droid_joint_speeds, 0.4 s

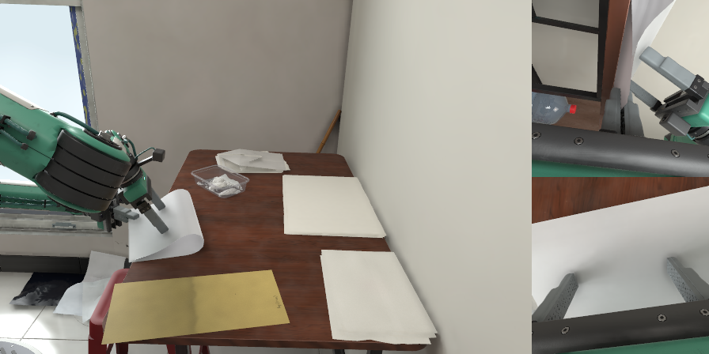R joints 49 52 -83 114 26 -80 -81, 538 -292 42, 44 -24 -87, -49 -87 -1, 109. L joints 7 -9 -27 69 -84 46 -16, 510 -200 9, 28 -96 0, 0 0 100, 2. Torso joints 675. Camera 66 -1112 543, 66 64 -39, 71 -71 3

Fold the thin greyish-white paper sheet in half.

[0.02, -0.05, 0.02, -0.36, 0.06, 0.26, -0.17, 0.01, 0.00, 0.00, 0.00, 0.00, 0.00, 0.00, 0.00, 1.00, 0.000]
